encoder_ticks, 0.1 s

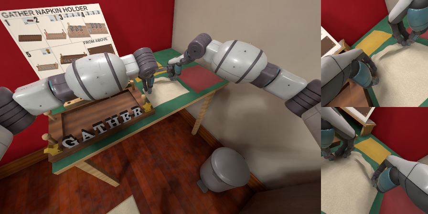R joints 100 52 -61 98 65 -64 17, 841 -243 34, 0 0 -100, 91 42 0, 0, tips 23 59 149, 29 72 153, 6 54 151. L joints 113 23 -83 102 42 -88 81, 788 -73 21, -1 -1 -100, -100 -8 1, 17, tips 22 -43 153, 30 -89 155, 6 -72 155. Torso joints 272. Base. Camera 256 -18 459, 65 -15 -75, -23 -97 0
3186,2643,1354,3167,2787,1321,2247,0,23,59,149,29,72,153,6,54,151,3333,2308,1108,3205,2527,1044,2971,17,22,-43,153,30,-89,155,6,-72,155,272,0,0,2048

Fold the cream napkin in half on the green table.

3186,2643,1354,3166,2788,1321,2246,0,25,73,142,29,59,148,7,51,149,3331,2307,1108,3202,2532,1043,2970,11,22,-47,153,30,-87,155,6,-71,154,272,0,0,2048
